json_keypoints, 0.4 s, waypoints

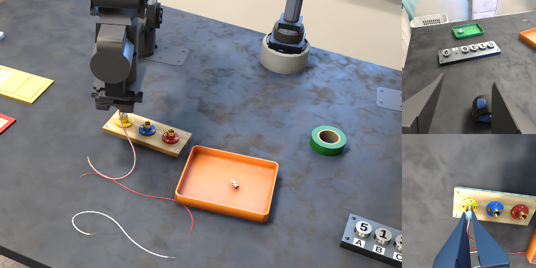R 310 -244 52, 1 -1 -100, -18 98 -2, 10. L 297 334 105, 83 -37 -42, -48 -86 -19, 75. Camera 1079 53 705, -74 -15 -66, -25 97 6
{"right": {"points": [308.3, -242.6, 171.5, 312.7, -259.1, 51.8, 307.4, -229.6, 51.3]}, "left": {"points": [197.1, 378.8, 155.7, 273.8, 293.6, 96.4, 319.4, 375.0, 114.4]}}

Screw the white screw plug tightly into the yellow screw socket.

{"right": {"points": [310.5, -240.7, 171.3, 302.3, -253.0, 51.4, 319.2, -232.2, 51.2]}, "left": {"points": [197.1, 378.9, 155.7, 273.8, 293.7, 96.4, 319.3, 375.1, 114.4]}}
